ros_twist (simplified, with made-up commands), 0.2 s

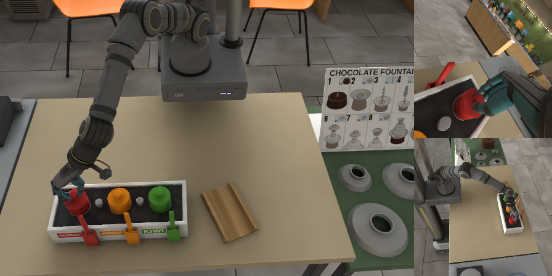R 560 -328 129, 1 1 -100, 33 -94 -1, 14, tips 12 24 104, 18 50 105, 3 51 105. Base. Camera 1082 -38 962, -64 7 -77, 7 100 2

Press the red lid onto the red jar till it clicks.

twist: {linear: {x: -0.002, y: 0.002, z: -0.044}, angular: {x: 0.00, y: 0.00, z: 0.00}}
gripper: {position: 0.001}
thumb: {thumb_x: 0.000, thumb_y: 0.000, thumb_z: 0.000}
index: {index_x: 0.000, index_y: 0.000, index_z: 0.000}
middle: {middle_x: 0.000, middle_y: 0.000, middle_z: 0.000}
cmd_vel: {linear: {x: 0.000, y: 0.000}, angular: {z: 0.00}}
